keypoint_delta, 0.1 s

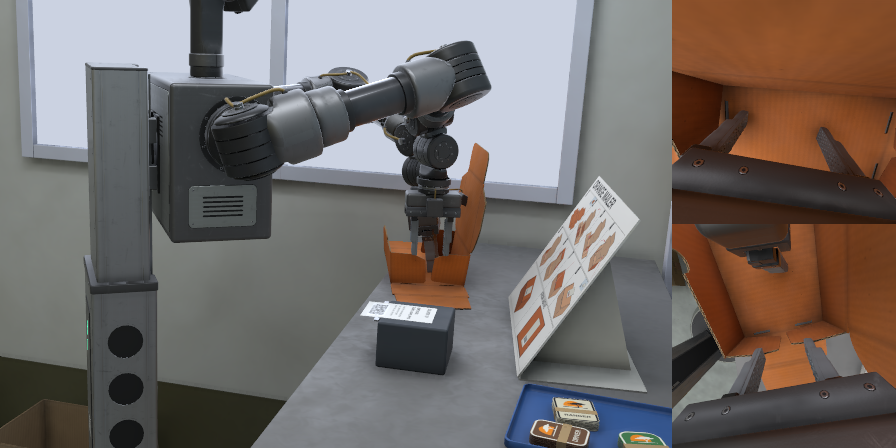R 214 418 1677, 1 100 1, 100 -1 0, 55. L 242 484 1834, 17 99 -2, -16 0 -99, 96. Base. Camera 500, 1 22 98, 100 -4 0

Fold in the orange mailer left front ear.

R507514501491499499500503499 L502515501496503502497497511 B500500500
